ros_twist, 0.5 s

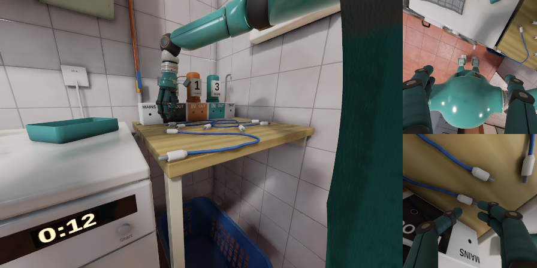R 565 -416 899, 7 6 -100, -39 92 2, 27, tips 0 -23 145, 12 21 147, -12 21 147. L 304 -5 1259, 0 0 -100, 0 -100 0, 126, tips 0 75 145, 12 -74 147, -12 -74 147. Base. Camera 150 -75 947, 58 -78 -24, -80 -60 0

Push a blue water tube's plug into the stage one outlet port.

right_twist: {linear: {x: -0.020, y: -0.016, z: 0.014}, angular: {x: -0.02, y: 0.03, z: 1.61}}
right_gripper: {position: 0.027}
right_thumb: {thumb_x: 0.000, thumb_y: 0.000, thumb_z: 0.000}
right_index: {index_x: 0.000, index_y: 0.000, index_z: 0.000}
right_middle: {middle_x: 0.000, middle_y: 0.000, middle_z: 0.000}
left_twist: {linear: {x: 0.000, y: 0.000, z: 0.000}, angular: {x: 0.00, y: 0.00, z: 0.00}}
left_gripper: {position: 0.126}
left_thumb: {thumb_x: 0.000, thumb_y: 0.000, thumb_z: 0.000}
left_index: {index_x: 0.000, index_y: 0.000, index_z: 0.000}
left_middle: {middle_x: 0.000, middle_y: 0.000, middle_z: 0.000}
cmd_vel: {linear: {x: 0.000, y: 0.000}, angular: {z: 0.000}}
